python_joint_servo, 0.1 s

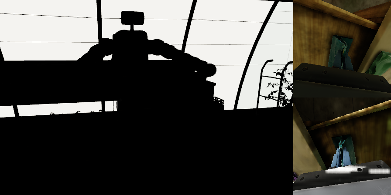R joints 56 41 -93 123 35 -82 -2, 586 -82 786, 34 0 -94, -94 1 -34, 7. L joints 60 50 -97 125 36 -75 -5, 588 162 787, 34 0 -94, 94 0 34, 7. Torso joints 755. Base. Camera 2051 -315 1282, -95 22 -23, 22 97 1
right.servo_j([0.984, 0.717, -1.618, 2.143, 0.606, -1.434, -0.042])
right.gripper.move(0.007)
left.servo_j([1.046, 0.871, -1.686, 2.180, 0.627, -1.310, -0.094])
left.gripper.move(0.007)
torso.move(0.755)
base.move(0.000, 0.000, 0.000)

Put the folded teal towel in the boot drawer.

right.servo_j([0.942, 0.719, -1.647, 2.164, 0.492, -1.436, 0.002])
right.gripper.move(0.005)
left.servo_j([0.997, 0.878, -1.707, 2.204, 0.505, -1.308, -0.043])
left.gripper.move(0.006)
